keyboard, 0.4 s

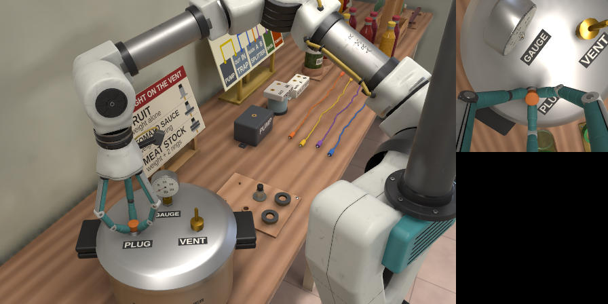R -187 597 549, 0 100 0, 20 0 -98, 15, tips 0 -14 198, 12 7 198, -12 8 197. Camera 822, 0 61 79, 100 0 0

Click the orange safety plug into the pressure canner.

> r3 x15
